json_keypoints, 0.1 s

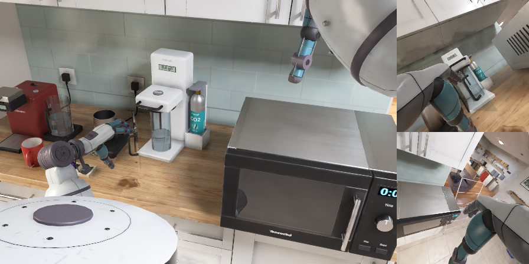R 598 61 623, 0 0 -100, 100 0 0, 119, tips 21 -14 152, 30 130 154, 6 130 155. L 437 749 127, 63 29 -72, -66 -30 -69, 119, tips 21 14 151, 30 -129 154, 6 -130 155. Camera 119 -321 822, 45 74 -50, 86 -50 2
{"right": {"points": [598.1, 60.9, 743.3, 528.6, 61.1, 623.3, 667.6, 60.9, 623.3], "thumb": [21.3, -13.5, 151.9], "index": [30.0, 129.5, 153.6], "middle": [5.7, 130.2, 154.5]}, "left": {"points": [361.7, 714.1, 213.4, 391.6, 727.6, 78.6, 482.7, 769.8, 174.7], "thumb": [20.9, 13.9, 151.3], "index": [29.6, -129.4, 153.6], "middle": [5.7, -130.3, 154.8]}}

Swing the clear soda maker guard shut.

{"right": {"points": [598.3, 61.0, 743.1, 528.7, 61.2, 623.1, 667.7, 61.0, 623.1]}, "left": {"points": [389.9, 709.8, 209.2, 424.5, 722.4, 75.5, 514.7, 759.3, 174.6], "thumb": [21.0, 14.0, 151.3], "index": [29.8, -129.4, 153.5], "middle": [5.7, -129.9, 154.7]}}
